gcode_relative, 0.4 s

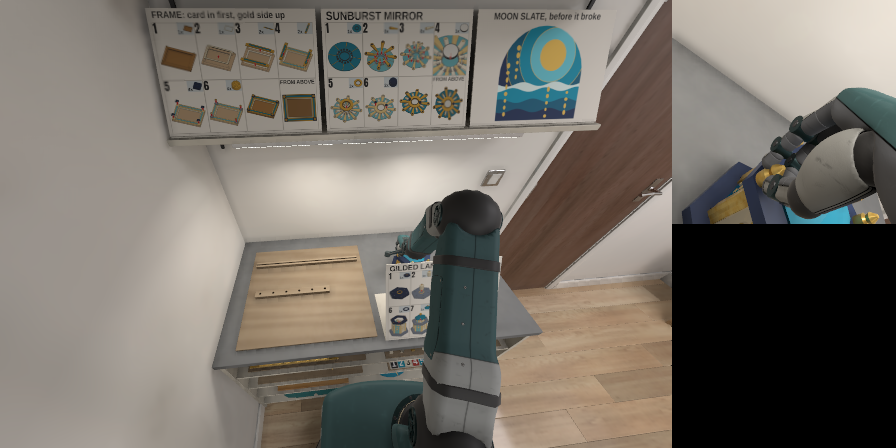R 645 -95 965, 12 -5 -99, 98 -14 12, 0, tips 15 42 123, 25 59 126, 6 52 123. Base. Camera 21 174 1706, 74 1 -68, 1 -100 0

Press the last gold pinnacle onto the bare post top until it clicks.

G91 G1 X0.7 Y1.2 Z10.2
M100 (thumb) -1.9 -5.9 2.5
M100 (index) 1.6 4.8 2.3
M100 (middle) 0.8 1.6 0.6
